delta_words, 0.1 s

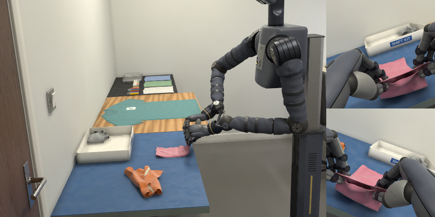R 94 671 1933, -37 83 -42, -91 -42 -3, 0, tips 15 35 125, 19 50 125, 5 50 127, -12 47 122, -28 49 109. L 96 670 1845, -39 82 42, 91 42 3, 0, tips 15 -37 125, 22 -51 126, 3 -50 127, -12 -47 122, -28 -49 109. Base. Camera 748, -1 26 97, 100 6 0

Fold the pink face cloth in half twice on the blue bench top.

R left 16 up 11 away 1 tipright 10 open 1t502521492i501489496m500492496r500500500l500500500 L left 16 up 11 away 1 tipright 10t502480493i498510496m502508496r500499500l500500500 B500500500
